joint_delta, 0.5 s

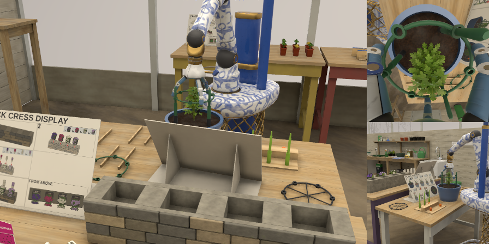R joints 0 13 10 114 -3 52 20, 455 59 252, 3 1 -100, 99 -15 3, 142, tips 0 -93 140, 81 47 139, -81 46 139. Torso joints 483. Base. Camera 1725 886 769, -76 -53 -39, -57 82 0

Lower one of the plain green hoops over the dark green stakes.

R498517498515495469504500t501508504i489494505m508495505 B500500500
